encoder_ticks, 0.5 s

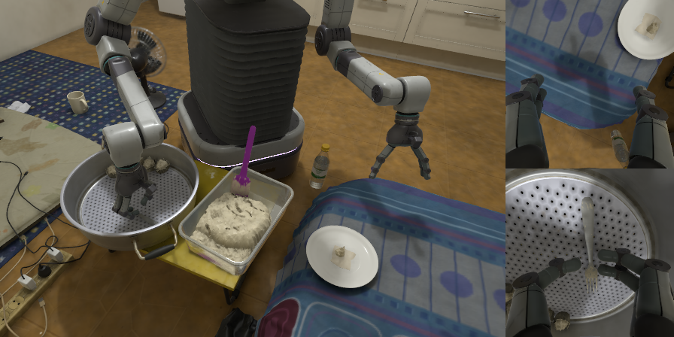R joints 4 31 -2 103 26 -74 61, 441 -467 290, 2 -3 -100, 62 -79 4, 21, tips 0 -20 129, 12 18 130, -12 18 130. L joints 24 3 -10 102 2 -74 75, 638 251 372, 37 -7 -93, -41 -91 -10, 126, tips 0 75 146, 12 -74 147, -12 -74 147. Torso joints 16. Camera 1085 -425 994, -67 31 -68, 38 92 5
2092,2404,2027,3221,2345,1208,2743,21,0,-20,129,12,18,130,-12,18,130,2320,2082,1932,3208,2068,1210,2905,126,0,75,146,12,-74,147,-12,-74,147,16

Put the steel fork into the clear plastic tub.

2115,2399,1999,3160,2338,1252,2739,21,0,-20,130,12,18,130,-12,18,130,2320,2082,1932,3208,2068,1211,2905,126,0,75,146,12,-74,147,-12,-74,147,17
